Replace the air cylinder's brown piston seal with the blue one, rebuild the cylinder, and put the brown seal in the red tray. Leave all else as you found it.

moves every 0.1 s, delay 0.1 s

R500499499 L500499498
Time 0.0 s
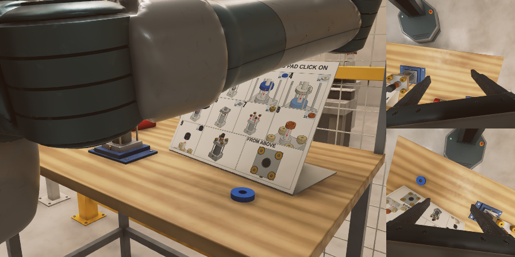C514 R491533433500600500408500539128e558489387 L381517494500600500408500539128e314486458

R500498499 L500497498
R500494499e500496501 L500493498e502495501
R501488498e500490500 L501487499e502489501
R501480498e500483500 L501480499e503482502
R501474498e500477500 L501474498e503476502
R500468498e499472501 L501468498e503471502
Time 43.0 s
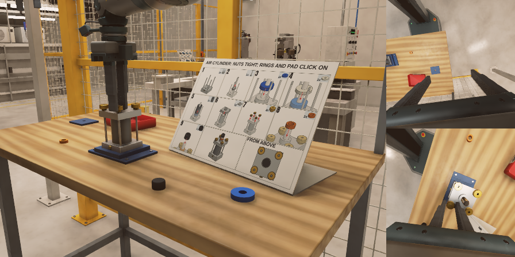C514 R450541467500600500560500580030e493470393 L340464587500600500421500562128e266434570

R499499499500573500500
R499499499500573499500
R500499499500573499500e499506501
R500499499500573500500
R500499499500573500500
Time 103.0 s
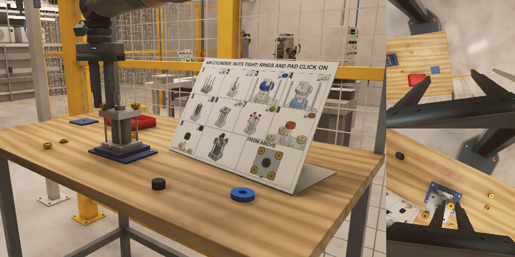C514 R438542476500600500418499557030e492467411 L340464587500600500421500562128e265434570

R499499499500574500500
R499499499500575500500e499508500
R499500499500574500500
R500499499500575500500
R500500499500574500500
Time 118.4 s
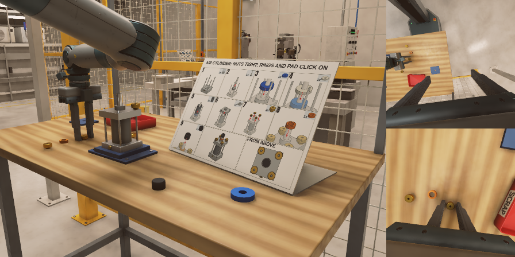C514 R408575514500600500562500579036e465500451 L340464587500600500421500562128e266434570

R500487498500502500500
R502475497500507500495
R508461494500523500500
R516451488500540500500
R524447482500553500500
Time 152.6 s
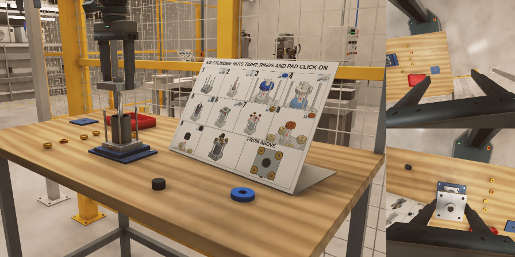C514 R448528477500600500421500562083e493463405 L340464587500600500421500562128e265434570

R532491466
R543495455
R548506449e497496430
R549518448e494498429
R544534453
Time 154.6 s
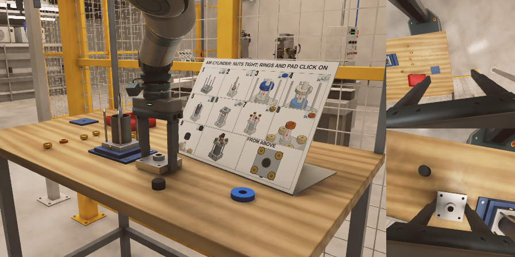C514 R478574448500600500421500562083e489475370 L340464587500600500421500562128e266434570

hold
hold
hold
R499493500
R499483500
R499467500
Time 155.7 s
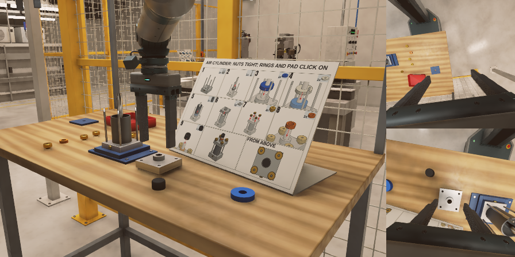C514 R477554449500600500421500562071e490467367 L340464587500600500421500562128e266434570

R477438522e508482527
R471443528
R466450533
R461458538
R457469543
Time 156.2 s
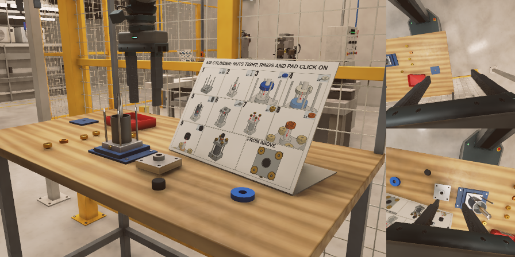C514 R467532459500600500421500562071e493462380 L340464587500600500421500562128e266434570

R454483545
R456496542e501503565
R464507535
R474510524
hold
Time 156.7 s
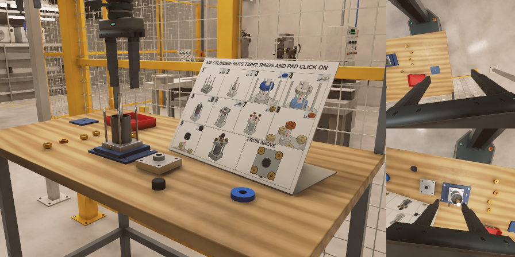C514 R451528475500600499421501562071e493463403 L340464587500600500421500562128e266434570

hold
R498501500
hold
hold
hold
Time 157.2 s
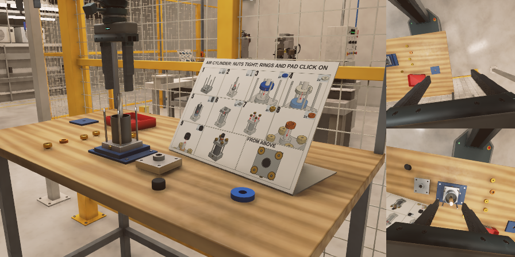C514 R449529477500600500421500562071e493463405 L340464587500600500421500562128e266434570

R499509499
R499520499
R499534499
R499544499
R499549499
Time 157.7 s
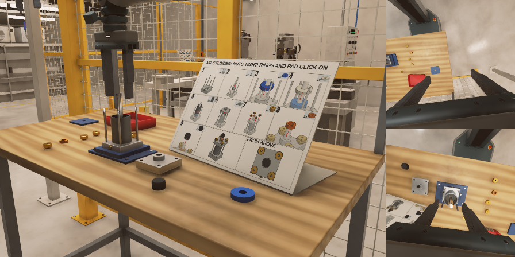C514 R448540478500600499421500562071e493468405 L340464587500600500421500562128e266434570

R499552498
R499551499
R500548498
R500539499
R500528499
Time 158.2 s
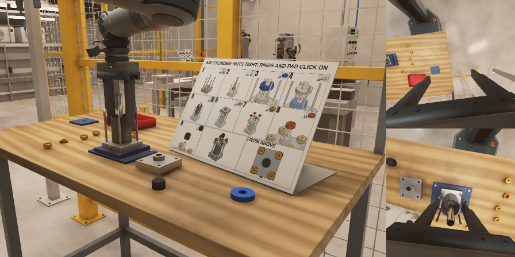C514 R448558478500600499421500562071e491478405 L340464587500600500421500562128e266434570

R499516499
hold
R499502499
hold
hold
R500499499500500500460
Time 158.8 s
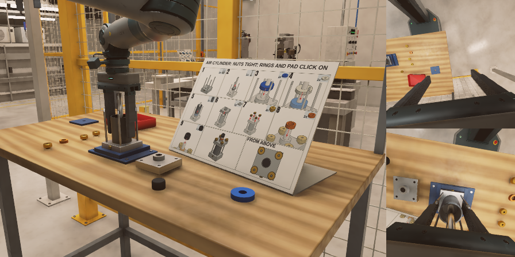C514 R448561477500600500421500562071e490481405 L340464587500600500421500562128e266434570

R500499499500500500460
R500499499500500500460
R500499499501500500490
R500495499501500500490e500496502
R499488499500500500490e502491502
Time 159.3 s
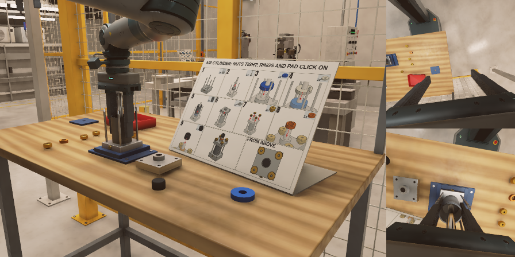C514 R448561477500600500421500562055e490481404 L340464587500600500421500562128e266434570

R499476499
R499462499
R500450499
R500442499
R500440499
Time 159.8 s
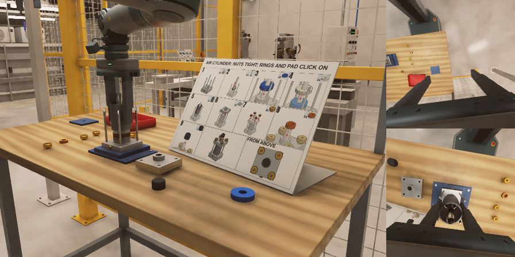C514 R448545477500600500421500562055e492473405 L340464587500600500421500562128e265434570

R500439499
R500444499
R500450499
R499463499
R499477499
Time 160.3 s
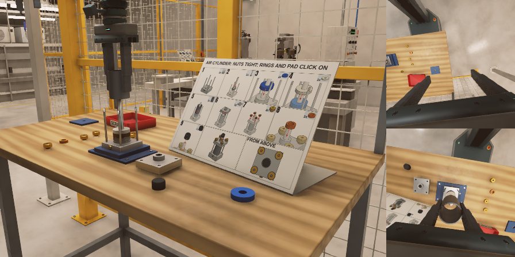C514 R448527478500600500421500562055e493463405 L340464587500600500421500562128e265434570

hold
hold
hold
hold
R491493502501506500500e499494509
R480489507501513500500
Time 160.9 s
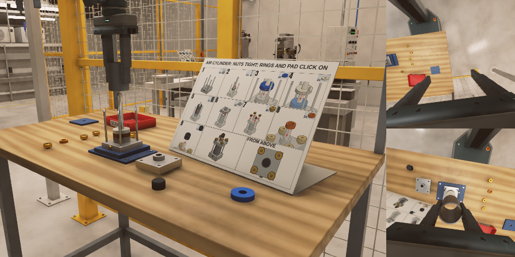C514 R448524478500600500421500562055e493461406 L340464587500600500421500562128e265434570

R464494514500518500500
R451505520500521500500
R445522522500521500500
R446535522500521500500
R450546519500521500500
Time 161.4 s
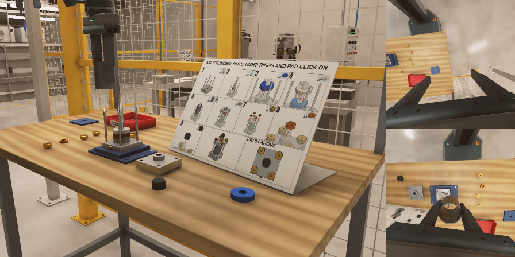C514 R433526484500600500438500579055e489464424 L340464587500600500421500562128e266434570

R455552517501522501500
R459557515501522500500
R463560513501522500500
R467563512501521500500
R472564510501521500500
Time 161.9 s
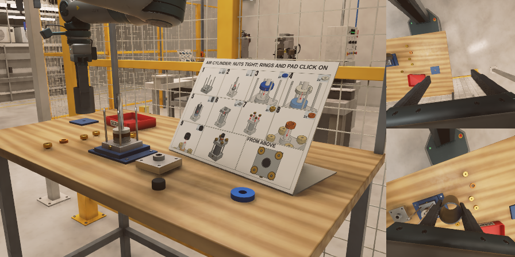C514 R417547491500600499464501593055e481482438 L340464587500600500421500562128e266434570

R480559506501519500500
R488551503501517500500
R494537501
R498526499501506500500
R499514499
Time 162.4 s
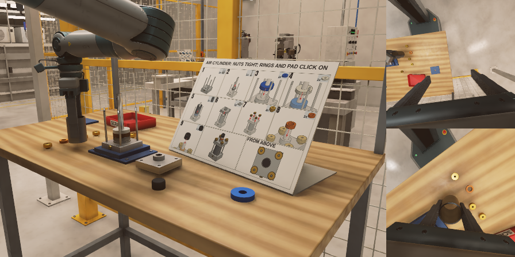C514 R410569493500600500486500599055e475495439 L340464587500600500421500562128e266434570

hold
hold
hold
R500501499500501500517
hold
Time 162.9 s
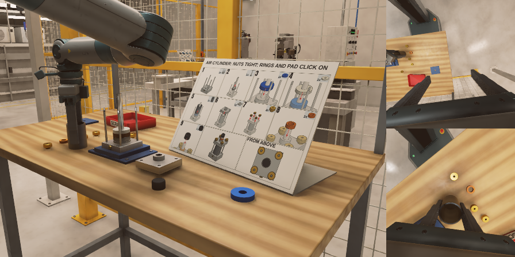C514 R410571493500600500487500599072e474496439 L340464587500600500421500562128e266434570

hold
hold
R500496498
R500486498e503489503
R500472498
R501454499500502500500
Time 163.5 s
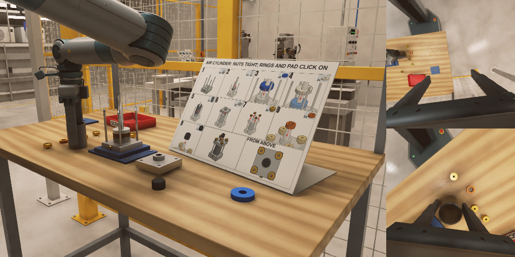C514 R410569493500600500488500599072e475494439 L340464587500600500421500562128e266434570

R503440498500505500490
R511432494500512500500
R521431490500518500500
R534435484500524500500
R543440480499526500500
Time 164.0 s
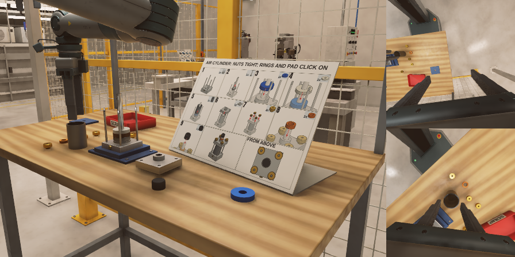C514 R413546492500600500501500600062e481481438 L340464587500600500421500562128e265434570

R551448477499528500500
R557456475499528500500
R562468473500528500500
R563480471500527500500
R556495474500527500500
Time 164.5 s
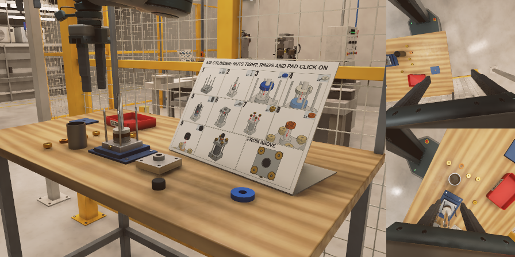C514 R434528484500600500537500593062e490470417 L340464587500600500421500562128e265434570

R545505479500526500500
R528508486499519500500
R515505493
R505502497500505499500
hold
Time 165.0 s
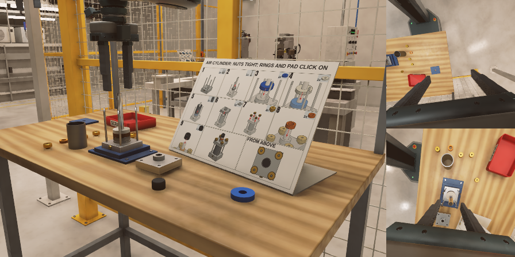C514 R448529478499600500561501580062e492470405 L340464587500600500421500562128e265434570

hold
hold
L500499498
L502501498
L507505496499500499500
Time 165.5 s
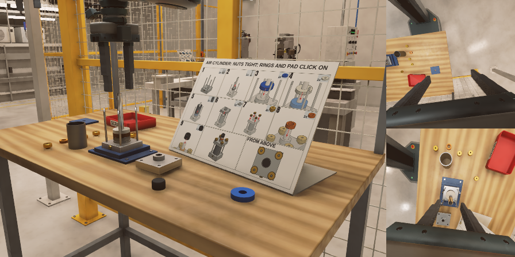C514 R449529477500600500562500579062e492470405 L340464587500600500421500562128e266434570

L516513492497500497500
L526521486494499495500
L537530480492498493500e513513505
Re500497502 L546538474489498492500e517517506
L555545466486497490500e520522507
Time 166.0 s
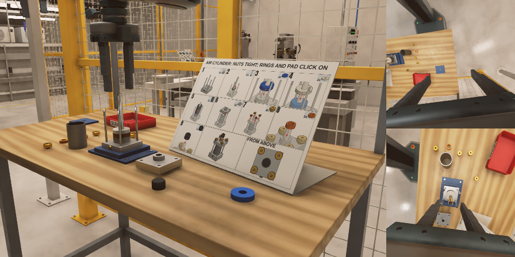C514 R449529477500600500562500579062e492470405 L351473582506600492421510560128e269438571

L562551457482495489500e525529508
L567556448479493488500e524534507
Re500502500 L569558439475490488500e526540506
L571558430472488488500e527546505
L571555423469486489500e526550503
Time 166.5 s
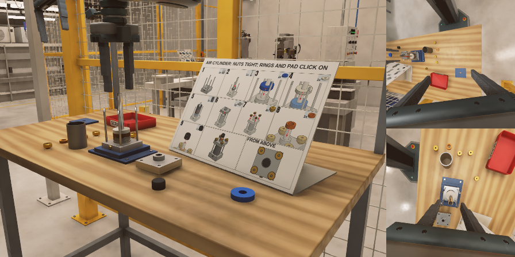C514 R449529477500600500562500579062e492470405 L376494563522592467419536546128e279450574

L569553418466483490500e528552501
L566548415463481492500e525555498
L562543415461479494500e523558495
L558538417460477497500e522562491
L554533422460476500500e520562488
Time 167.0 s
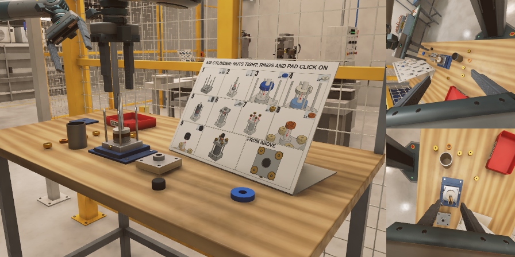C514 R449529477500600500562500579062e492470405 L402513531542565437417556503128e288471574

L549530428460475502500e518562485
L544526435461475504500e515560483
L539524443462475506500e512557481
L534523452464476508500e510554480
L528522459467478509500e508550479
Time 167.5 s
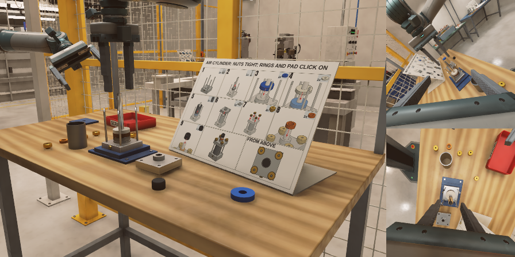C514 R449529477500600500561500579062e492470405 L420524506562532428422539450128e294492568

L523521465470480509500e506545479
L519519471474483509500
L515517477478485508500
L511515482482488507500
L507512487487491505500
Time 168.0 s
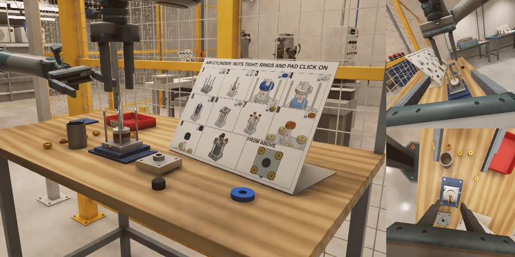C514 R449529477500600500562500579062e492470405 L428532495575516436434508425128e296507561

L504507492492494503500
L502503495496497502500
hold
L499500499
hold
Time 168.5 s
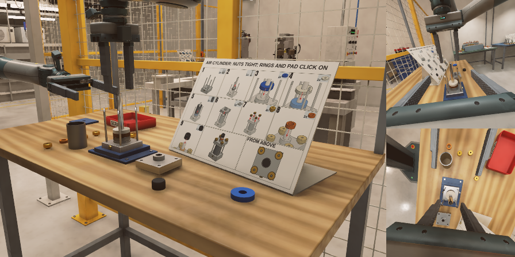C514 R449529477500600500562500579062e492470405 L429534493577514438438500422128e296510559

hold
hold
hold
L498498499
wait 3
L506500493500500500460
L514502487500500500460
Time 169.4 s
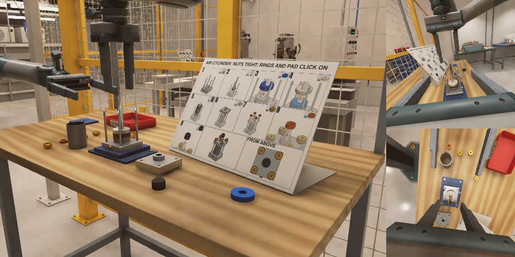C514 R449529477500600500561500579062e492470405 L429534493577514438438500422119e296510559

L524503479500500500460
R499501500 L530505475500500500460
R499512500 L533505472500499499460
R499526500 L534505471500499500478
R498541500 L532504473
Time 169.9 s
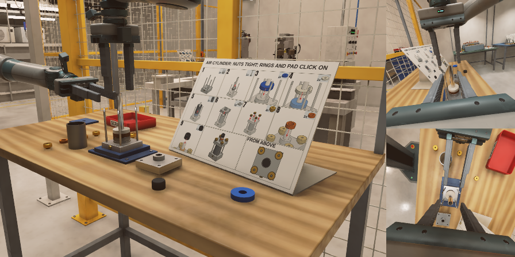C514 R449532477500600500561500579062e492471405 L440536484578514439438500422030e309512556

R498551500 L529504476500500500500
R498558500e494527498 L523503480
R499558499 L517502485
R498548499 L510501491
R498536499 L504500495
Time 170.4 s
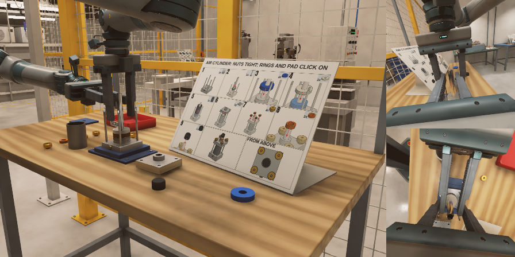C514 R449555477500600500562500579062e490481404 L450538477578514438438500422030e320514552

R498521500
hold
hold
L499499499500500500470
hold
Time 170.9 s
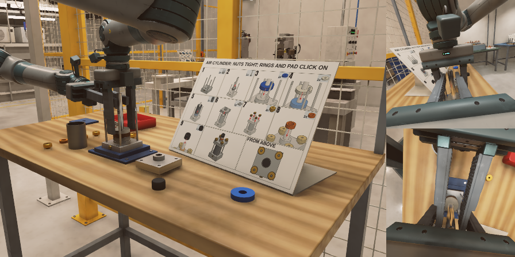C514 R449559478500600500562500579062e489484403 L450538476578514439438500422028e321514552

hold
L498499500
R499499500500500500460
R499499500500500500460
R499499500500500500460
hold
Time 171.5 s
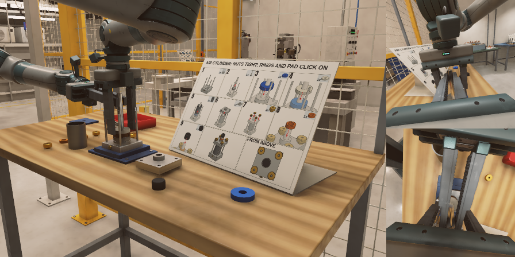C514 R449559478500600500562500579062e489484403 L450538476578514439438500422015e321514551

hold
R498499500500500500490
R498499499500500500490
R498499499500500500490
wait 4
R499493500
R499487500
R499481500
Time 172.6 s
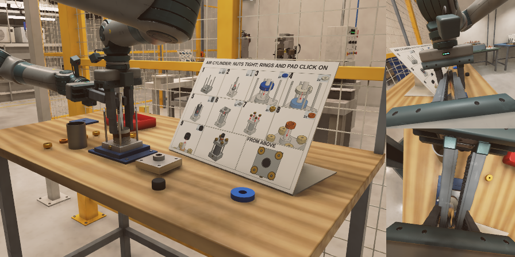C514 R449557478500600500561500579047e489484403 L450538476578513438438500422015e321514551

R499479500
R499485500
L499499500500500500515
L499499500500500500507
hold
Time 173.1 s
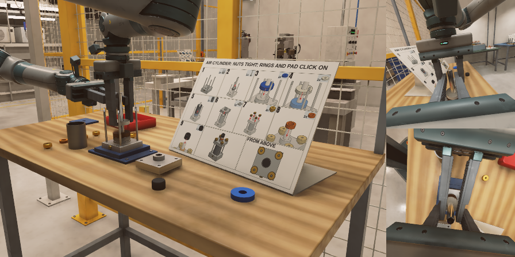C514 R449553478500600500562500579047e490481403 L450538476578514439438500422022e321514551

hold
L498498500
R498499499 L494498503
L488497507
L479496515
R498497500 L471494521
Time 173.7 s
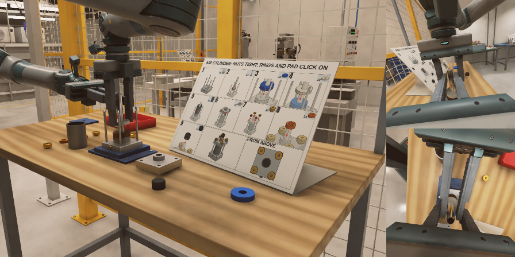C514 R449553477500600500561500579047e490481403 L448537478578514439438500422022e318513553

R499486500 L465493527
R499472500 L462492529
R499454500 L465493526
R499443500 L471493521e468496508
R499442500 L481495513e480497505
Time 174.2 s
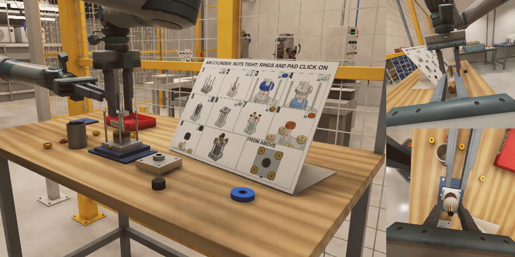C514 R449542478500600501562500579047e491476404 L435535488578514439438500421022e303511557

R499450499
R499466499
hold
hold
hold
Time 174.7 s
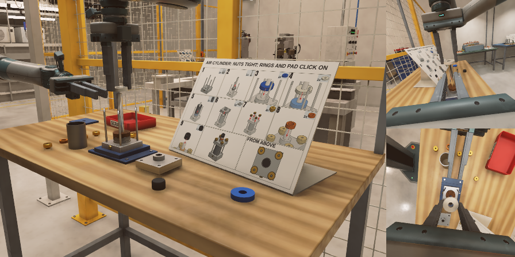C514 R449529478500600500561500579047e492470405 L433534490578514438438500422022e301511558

hold
hold
hold
R498499500
hold
R498499501
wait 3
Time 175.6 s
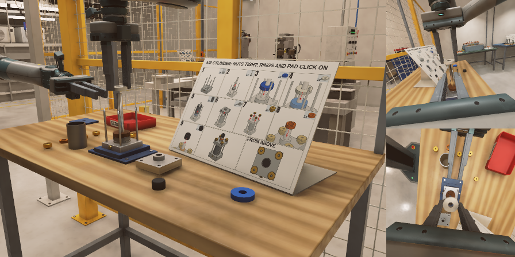C514 R448529478500600500561500579047e492470406 L433534490578514439438500422022e301511558

R507496492 L496497504505503498540
R516493483 L492495509511506497540
R530494470 L486491518519511495540
R540498461e502489444 L481488525526515493518
R546507455 L477487532531519493500
R549515453 L474486538533520493500
